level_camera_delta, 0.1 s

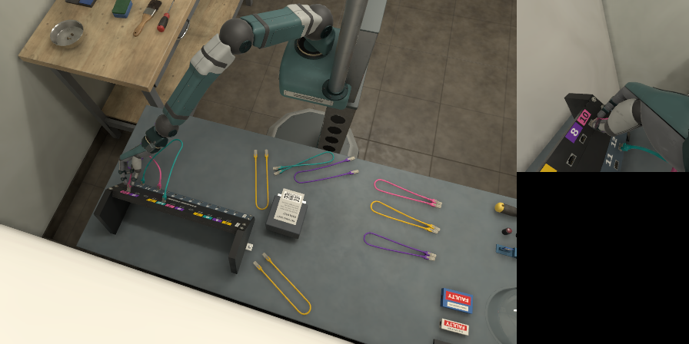R -492 1103 422, -16 57 -81, -97 5 22, 0, tips 15 39 125, 15 62 125, 7 44 64. Base. Camera 2090, -5 93 38, 100 5 0

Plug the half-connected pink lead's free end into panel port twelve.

R499502494500500500501t501511496i502488496m500501498 B500500500
